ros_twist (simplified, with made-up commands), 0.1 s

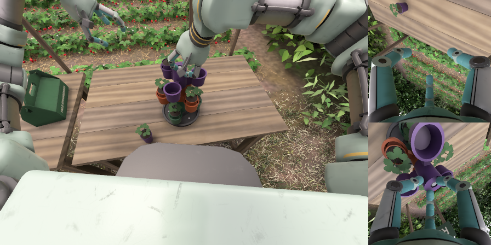R 494 39 294, 34 31 -89, 65 60 46, 30, tips 0 -23 147, 19 13 146, -19 12 146. L 606 310 349, 43 -26 -87, -74 44 -50, 81, tips 0 49 146, 42 -24 146, -42 -24 147. Base. Camera 91 6 613, 50 4 -87, 7 -100 0

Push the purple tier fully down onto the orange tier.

right_twist: {linear: {x: -0.003, y: -0.001, z: -0.004}, angular: {x: 0.00, y: 0.00, z: 0.00}}
right_gripper: {position: 0.031}
right_thumb: {thumb_x: 0.000, thumb_y: 0.000, thumb_z: 0.000}
right_index: {index_x: 0.000, index_y: 0.000, index_z: 0.000}
right_middle: {middle_x: 0.000, middle_y: 0.000, middle_z: 0.000}
left_twist: {linear: {x: -0.005, y: -0.003, z: 0.004}, angular: {x: 0.00, y: 0.00, z: 0.00}}
left_gripper: {position: 0.082}
left_thumb: {thumb_x: 0.000, thumb_y: 0.000, thumb_z: 0.000}
left_index: {index_x: 0.000, index_y: 0.000, index_z: 0.000}
left_middle: {middle_x: 0.000, middle_y: 0.000, middle_z: 0.000}
cmd_vel: {linear: {x: 0.000, y: 0.000}, angular: {z: 0.00}}
